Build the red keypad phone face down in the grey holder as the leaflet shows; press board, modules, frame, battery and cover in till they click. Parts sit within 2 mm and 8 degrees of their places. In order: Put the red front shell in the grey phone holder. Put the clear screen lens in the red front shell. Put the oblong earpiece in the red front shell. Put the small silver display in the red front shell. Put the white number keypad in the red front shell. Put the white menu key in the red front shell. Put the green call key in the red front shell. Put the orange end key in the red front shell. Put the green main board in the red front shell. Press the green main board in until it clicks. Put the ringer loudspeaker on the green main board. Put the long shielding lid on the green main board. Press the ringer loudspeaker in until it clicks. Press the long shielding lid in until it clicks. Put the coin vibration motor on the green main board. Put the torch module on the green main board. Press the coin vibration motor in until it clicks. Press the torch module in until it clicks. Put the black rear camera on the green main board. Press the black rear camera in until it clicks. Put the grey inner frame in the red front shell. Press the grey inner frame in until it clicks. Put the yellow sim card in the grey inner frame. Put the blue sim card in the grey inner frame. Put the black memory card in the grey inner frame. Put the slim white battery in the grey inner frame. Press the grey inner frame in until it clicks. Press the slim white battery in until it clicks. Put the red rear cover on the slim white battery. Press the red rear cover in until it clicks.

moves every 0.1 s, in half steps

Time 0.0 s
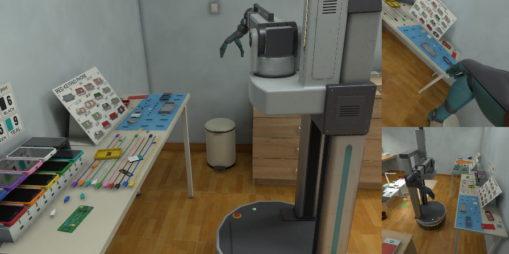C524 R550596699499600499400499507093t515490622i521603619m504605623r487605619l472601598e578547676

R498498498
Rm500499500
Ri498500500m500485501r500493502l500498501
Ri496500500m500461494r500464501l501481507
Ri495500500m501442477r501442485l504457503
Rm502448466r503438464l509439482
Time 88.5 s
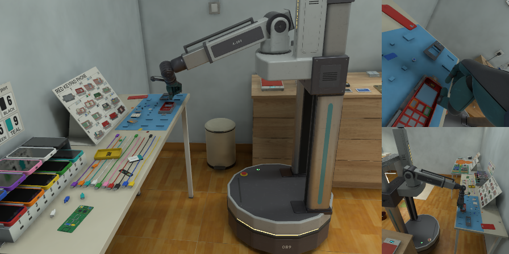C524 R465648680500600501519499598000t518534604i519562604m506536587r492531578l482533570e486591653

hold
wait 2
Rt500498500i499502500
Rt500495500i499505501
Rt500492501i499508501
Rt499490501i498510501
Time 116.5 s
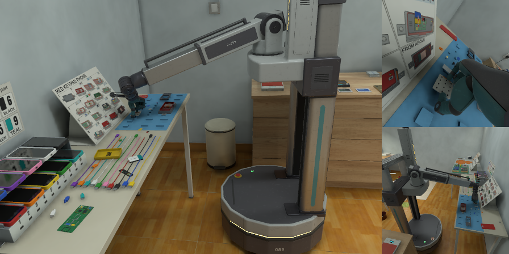C524 R416656648500600500515500599015t517522605i517573605m507532573r492529566l483531559e439599624

R500482502
R500480502
R500486500
hold
hold
hold
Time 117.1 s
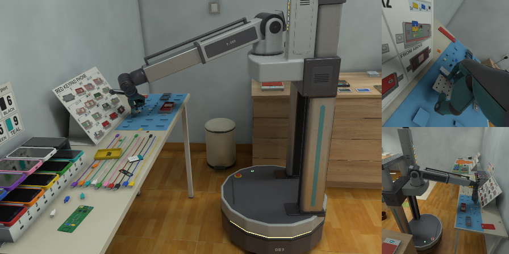C524 R416653647500600500515500599016t517522605i517573605m507532573r492529566l483531559e439596624

R507476505498500500500i501495498r500501498
R518456509
R548466517494500501500
R577488528490500502500
R590498532490502502500
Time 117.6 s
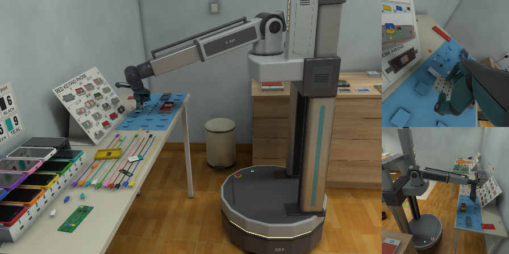C524 R426647651499600496515504599016t517522605i517573605m507532573r492529566l483531559e450589629

R592500531490502502500
R590502532490502500500
R588502532490500500500t499505498
R583508527490500500500
R572518525492502500500
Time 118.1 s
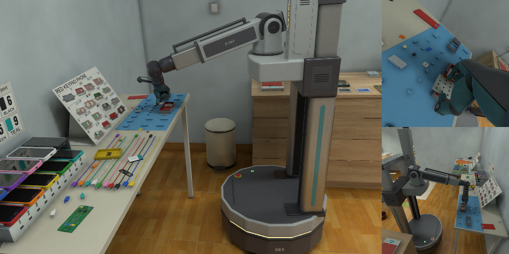C524 R450647659497599486515514598016t516522605i517573605m507532573r492529566l483531559e475587640

R541528514
R511532506
R500522502
R498508502500500500500
hold
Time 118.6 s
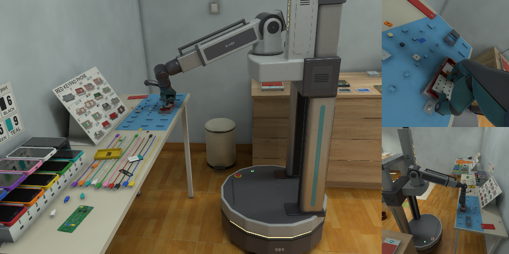C524 R456653660497599484516516597016t516522605i517573605m507532573r492529566l483531559e480591643

hold
R500504500
R500508498500502498500
hold
Rt500503499i500496499
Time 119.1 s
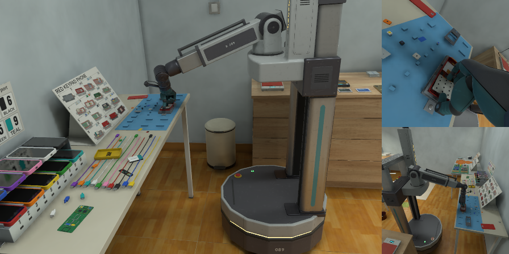C524 R456654660498599484517516597016t516522605i517573605m507532573r492529566l483531559e479592642

Rt500501500i500499500r500500499
Rt500499500i500501500r500500501l499500500
Rr499500500l499500500
Ri500502500r500500499l501500500
Rt500499501m500501505r500500503l501500504
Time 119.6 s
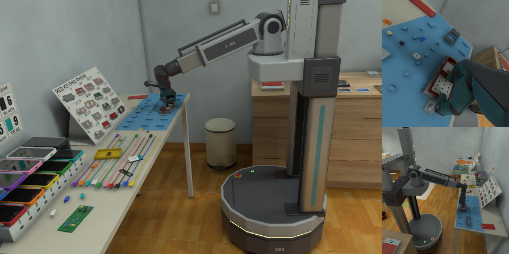C524 R456654660498599484517516597017t516521605i517574605m507532573r492529566l482531558e479592642

Rm499502509l500501505
Rm499502510r499499506l500501509
Rt501500500m499503508r499500505l499501505
Rm500502505r499500505l500500503
Rm500502503r500501503l500501502
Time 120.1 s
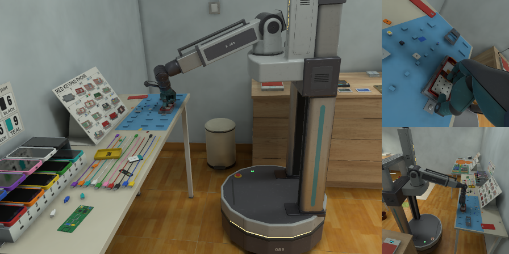C524 R456654660498599484517516597020t516521606i517575605m506535584r492529574l482532566e479592642

R500498502m500501502l500501502
R504484501504500499500r500501502l500501502
R508470499508500499500r500502502l500500504
R517472495514500497500
R525482493518500497500l500500501
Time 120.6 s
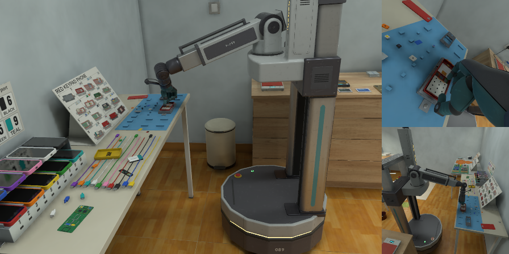C524 R459649660499600490517510598020t517521606i517575605m506536586r492531577l482532570e481589639

R521490494516500497500l500500501
R513494495512500498500
hold
hold
R498500502l501500500
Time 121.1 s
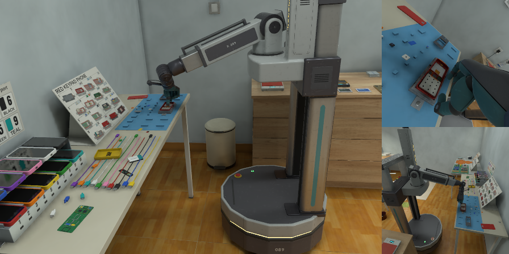C524 R462648659500600499517501598020t517521606i517575605m506536586r492532578l482532570e484590635

hold
R503500504
R516498521
R530496541502500500500
R541496555
R546496558
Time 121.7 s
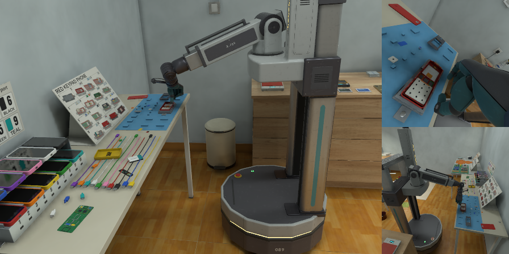C524 R468647666500600500517500598020t517521606i517575605m506536586r492532578l482532570e490589641

R538496550
R527496536
R512498518
hold
hold
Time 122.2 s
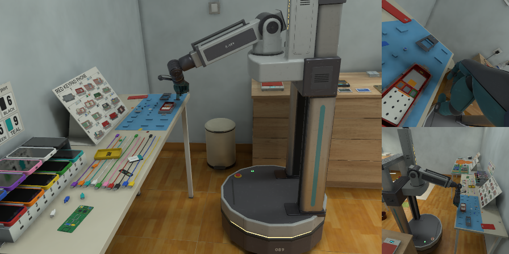C524 R475646674500600500517500598020t517521606i517575605m506536586r492532578l482532570e497588647

hold
Ri500501501
Rt513506503i499509504m500502503r499500502
Rt537524501i500528506m498520526r498509518l499501505
Rt549544491i503550497m497572535r494545539l492519526
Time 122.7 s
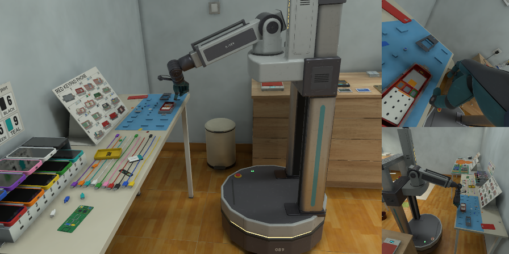C524 R475646674500600500517500598022t541532609i516593611m505545602r491535588l481533573e496588647

Rt539559476i506552486m498599515r492584530l482556530
Rt510560468i508536483m500591486r493594502l476579509
Rt494543472i508516488r497565483l484566490
Rt492521484i505504496m501511492l492533485
Rt492506498i503497503m501493506r500508493l500509493
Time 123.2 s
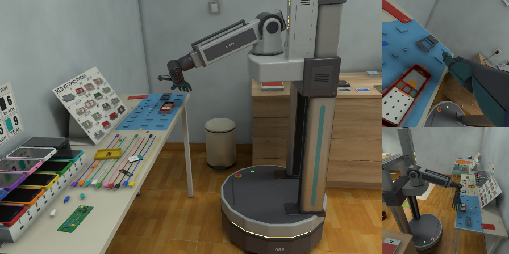C524 R475646674500600500517500598026t564600574i526638595m504644603r483635600l458614588e496588647

Rt493494510i502488511m500457522r501483511l501495504
Rt486487517i502483515m501409505r504432517l507466515
Rt477481517i502481515m501398470r508399486l516430503
Rt478484511m500428456r508413458l520425476
Rt484491504i501492505m500471464r505454455l510447466
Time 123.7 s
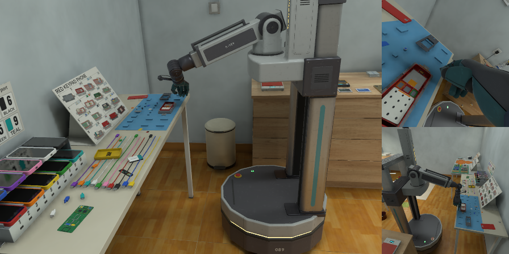C524 R474646674500600500518500598000t537581594i529616613m505533586r491532586l473538586e496588647

Ri500493503l507479474
Rt498498501m500498491r500497491l506497488
R497500496t500498501r500499494l503499494
R487502476t500498500r500499497l502500496
R475504452502500500500r500500498
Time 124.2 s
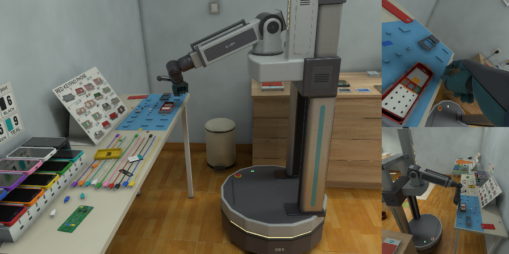C524 R473647670500600501518499598000t533578595i529610615m505529574r492526569l481529566e495588645

R463506432r500500499l501500499
R456506419l501500499
R455506415502500500500
R457508415
R460512420
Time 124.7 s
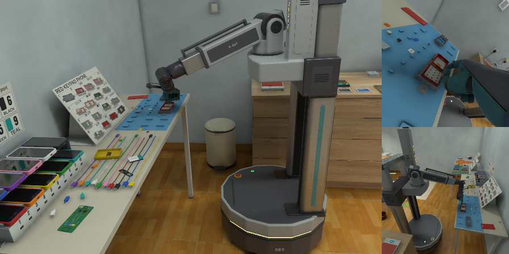C524 R462648648500600503518497598000t533578594i529610615m505529574r492526568l481528565e484591626

R465516431500500498500
R478524459
R492530489
R498526502
R499514504
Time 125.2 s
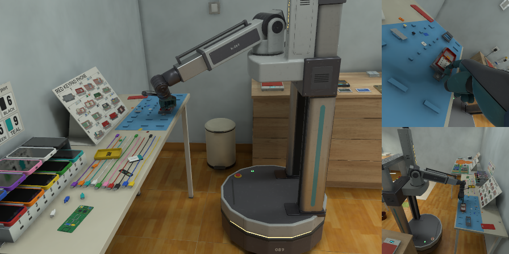C524 R458654640501600504518496598000t533578594i529611615m505529574r492526568l481528565e478596618

R498506502
R496504503i500499501
R494502503
R494502503
R496502501i500498501
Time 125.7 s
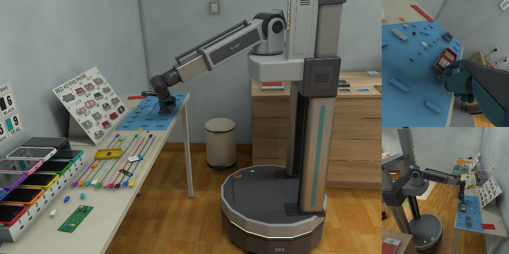C524 R457655640501600504518496598000t533578594i528611615m505529574r492526568l481528565e478597618

R498502498i501498501
R502502498
R504502499
R503502504i501498501
R501502506
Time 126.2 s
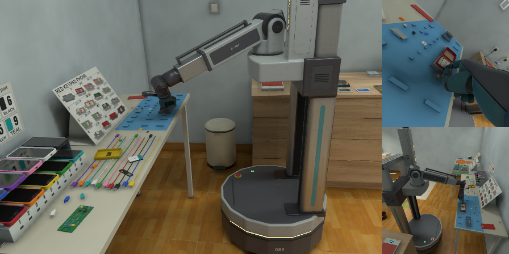C524 R458655640501600504518496598000t533578594i530612615m505529574r492526568l481528565e478597617

R499502506
R499502506
R497502507
R495502505i499499500
R493504503i499499500
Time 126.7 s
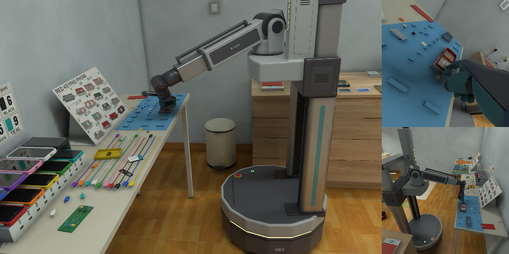C524 R458655641501600504518496598000t533578594i529611616m505529574r492526568l481528565e478597618

R494504501i500499500
R498502500i500497501
R502502500i501496501
hold
R500500502
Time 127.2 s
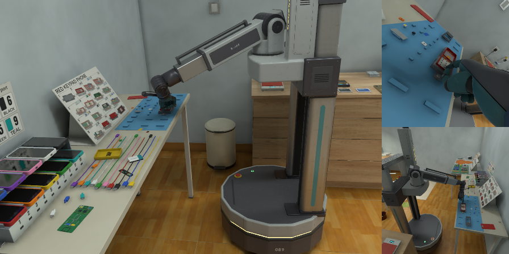C524 R458655641501600504518496598000t533578594i529610615m505529574r492526568l481528565e478597618

R498498502i500495502
R498496502
R505484505i500495502
R514472510
R519476517i500503499
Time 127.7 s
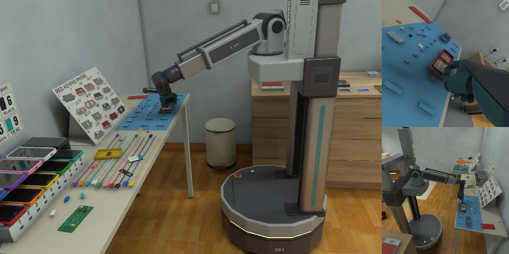C524 R460650642501600503518496598000t533578594i529605617m505529574r492526568l481528565e480594619

R521488516
R512496512i500505499
R503500506
hold
hold
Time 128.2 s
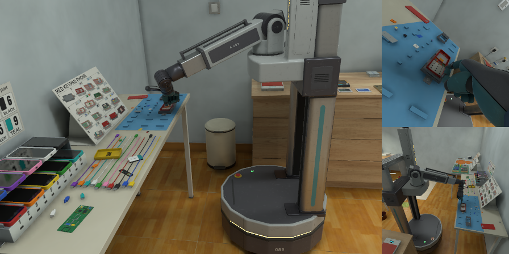C524 R462649644501600503518497598000t533578594i529610616m505529574r492526568l481528565e483592621

R510498529i500500499
R521496557498500500500i500501499
R531492578i500500499
R535492589498500500500
R536492591498500500500i500499500
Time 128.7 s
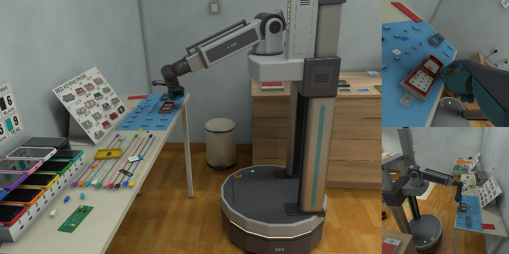C524 R470648661501600501517499598000t533578594i529610615m505529574r492526568l481528565e490590634

R533492585498500502500
R525492567498500502500
R517494548
R508498523
R501500508
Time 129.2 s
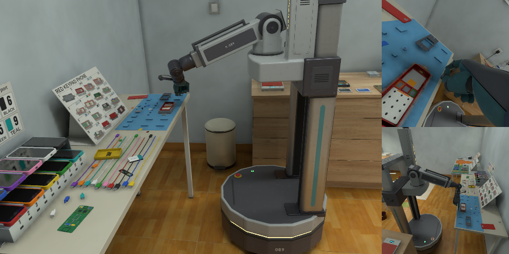C524 R475647674500600500517500598000t533578594i529610615m505529574r492526568l481528565e497588647

hold
hold
R485502476
R472504450
R463506434502500498500
R457506425
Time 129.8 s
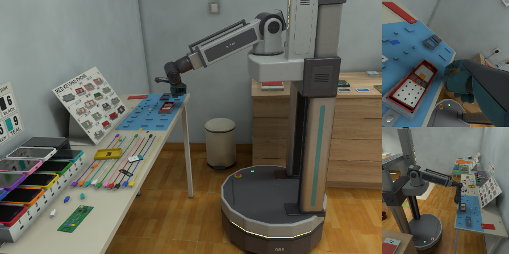C524 R470647665500600501517499598000t533578594i529610615m505529574r492526568l481528565e492589640

R454506419502500500500
R456506421502500500500
R460510428
R466516441500500498500
R479524465
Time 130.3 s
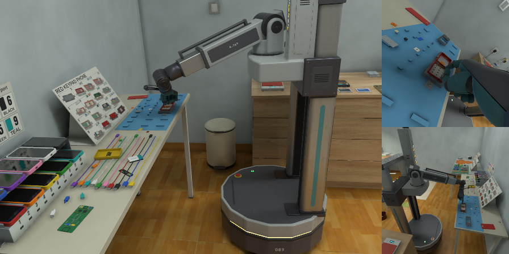C524 R459650645501600504518496598000t533578594i529610615m505529574r492526568l481528565e480592621

R492528489
R498522502
R498512502
R498506502
R496502503i500501500
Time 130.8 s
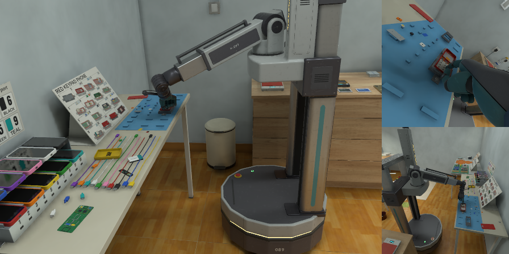C524 R458654643501600503517496598000t533578594i529610615m505529574r492526568l481528565e479597620

R494500503
R494500501
Ri500499501
R498502498
R502500498
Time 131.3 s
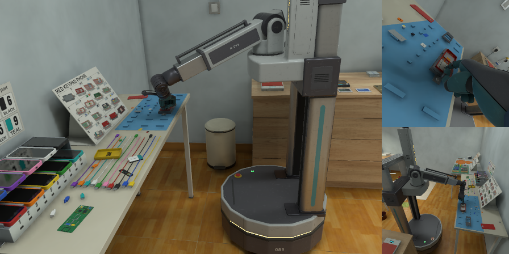C524 R458655643501600503517497598000t533578594i529610616m505529574r492526568l481528565e478597620

R504500499
R505500503
R503500506
R501500508
R497500507
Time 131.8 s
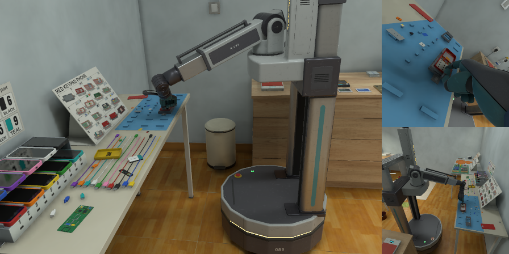C524 R459654643501600503517497598000t533578594i529610616m505529574r492526568l481528565e479596620

R495500505
R493500503
R494500501
R496500499
R500500498
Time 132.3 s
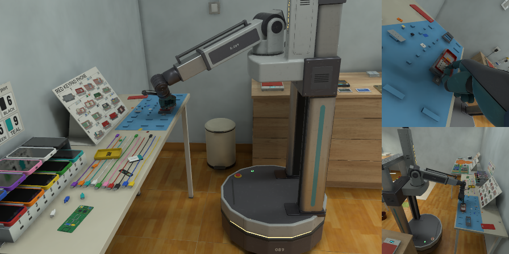C524 R457654644501600503517497598000t533578594i529610616m505529574r492526568l481528565e478597620

R502500500
R502500502
R500498502
hold
R500494502
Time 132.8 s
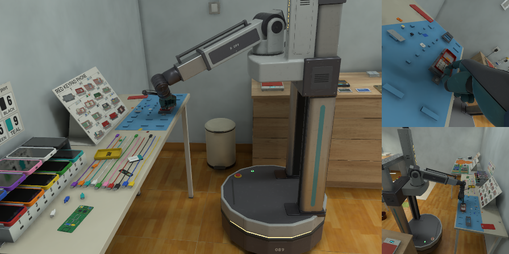C524 R458654643501600503517497598000t533578594i529610616m505529574r492526568l481528565e479596620

R504484501
R511474502
R517478503
R519490504
R513498504
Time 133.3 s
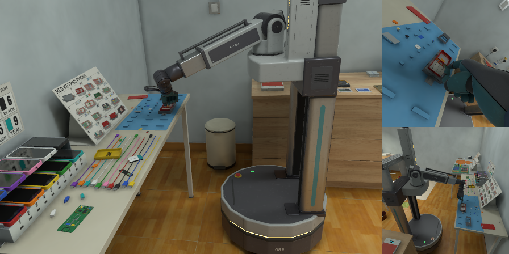C524 R462649644501600503517497598000t533578594i529610616m505529574r492526568l481528565e482592621

hold
hold
hold
R512498528
R523494559498500500500
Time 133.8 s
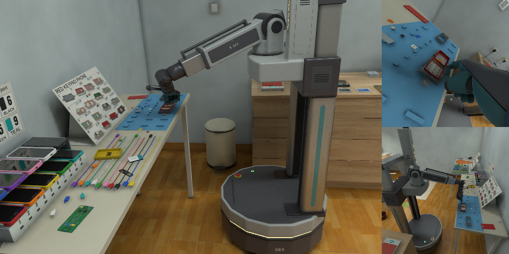C524 R464649648501600503517497598000t533578594i529610616m505529574r492526568l481528565e484592623

R531492578
R535492589498500500500
R536492591498500502500
R532492583498500502500
R525492567
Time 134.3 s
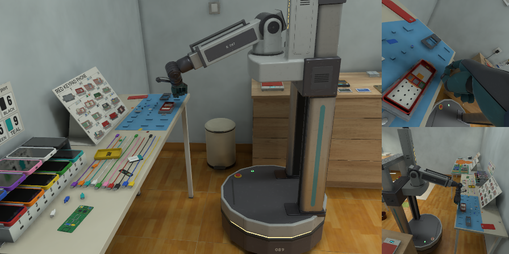C524 R473647670500600500517500598000t533578594i529610616m505529574r492526568l481528565e494589643

R517494546500500500500
R508498523
R501500508
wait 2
Rt499498502i499500500
Rt498484515i496499501m501501502r500500501
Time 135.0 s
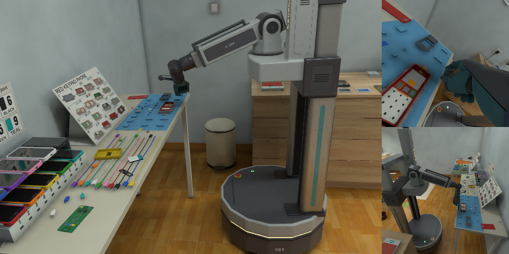C524 R475646674500600500517500598000t533578595i529610616m505529574r492526568l481528565e497588647

Rt493457527i491496502m501503507r500501502l501501501
Rt489433527i490494502m501503508r500503506l501502503
Rt487432515i492494502m500505510
Rt488448502i495497501l501501503
Rt492472497m500504505r500501502l501501502
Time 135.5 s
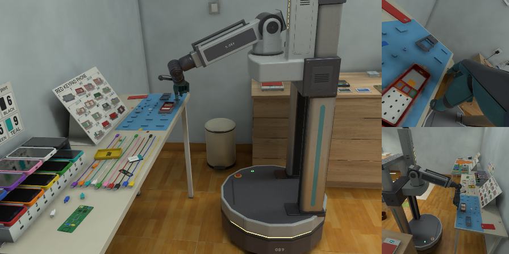C524 R475646674500600500517500598052t519502624i517604619m506534585r492529574l481530568e497588647

Rr500501502l501501502
hold
R482500499t499503500i499497501r499502503l501502502
R455500498500502500500t500507500i500494502
R430502495t500510500i500491503
